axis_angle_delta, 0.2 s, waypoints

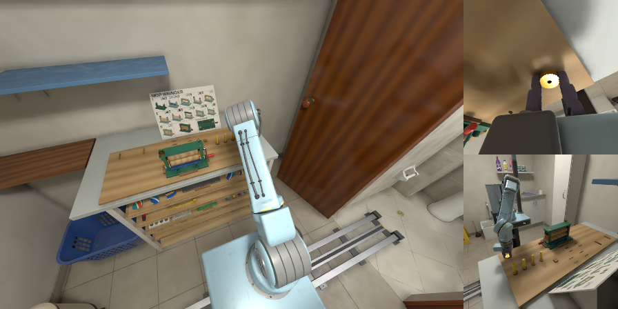R 635 -177 881, -1 0 -100, -49 -87 1, 25. Base. Camera 15 156 1545, 65 -25 -72, -35 -94 0

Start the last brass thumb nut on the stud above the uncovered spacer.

position: 0.4 0.9 4.0; rotation: 0.00 0.01 1.00 5.3; gripper: 0.0
base: 0.0 0.0 0.0
